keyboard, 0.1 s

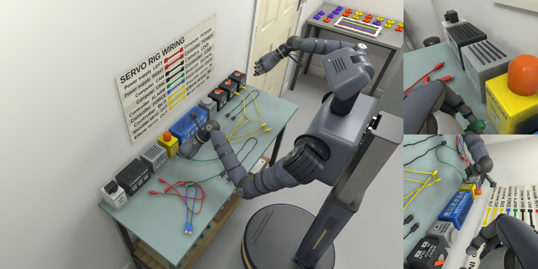R 286 900 1280, -53 75 40, -59 2 -80, 9, tips 15 30 124, 15 64 126, 6 43 74, -10 40 66, -21 38 59. L -101 1129 936, -37 88 29, 66 3 75, 2, tips 17 -35 124, 16 -58 125, 6 -45 62, -10 -44 55, -22 -42 51. Base. Camera 1172, 0 73 68, 100 0 0

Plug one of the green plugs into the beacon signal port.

L> a1 w1 x2
